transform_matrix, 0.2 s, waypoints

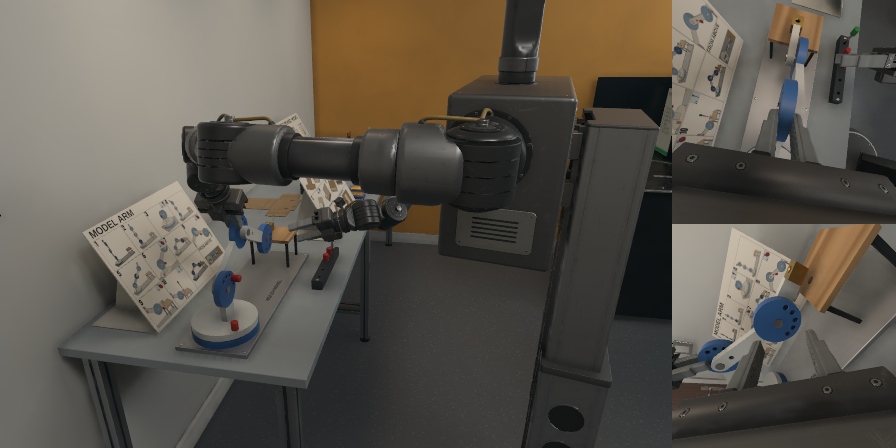R 607 -182 154, 92 28 -29, -5 -64 -77, 53. L 683 4 242, 12 -56 -82, -98 -21 0, 16. Base. Camera -5 895 679, 38 -84 -38, -91 -41 -2
right matrix: 0.396 -0.049 0.917 0.607 -0.719 -0.637 0.277 -0.182 0.571 -0.769 -0.288 0.154; gripper: 0.053
left matrix: 0.170 -0.978 0.118 0.683 -0.800 -0.207 -0.563 0.004 0.575 0.001 -0.818 0.242; gripper: 0.016
base: 0.000 0.000 0.000

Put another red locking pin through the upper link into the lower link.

right matrix: 0.529 0.038 0.848 0.578 -0.401 -0.870 0.289 -0.210 0.748 -0.492 -0.445 0.149; gripper: 0.037
left matrix: 0.167 -0.978 0.121 0.682 -0.796 -0.207 -0.569 0.004 0.582 -0.001 -0.813 0.244; gripper: 0.000
base: 0.000 0.000 -0.001
